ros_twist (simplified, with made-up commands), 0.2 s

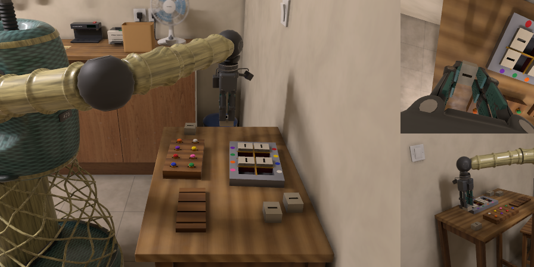R 706 197 100, 0 0 -100, 32 -95 0, 34. Camera 1008 -863 571, -32 84 -45, 94 35 0

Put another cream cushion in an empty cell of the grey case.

twist: {linear: {x: 0.203, y: -0.149, z: 0.003}, angular: {x: 0.01, y: 0.00, z: -0.04}}
gripper: {position: 0.030}
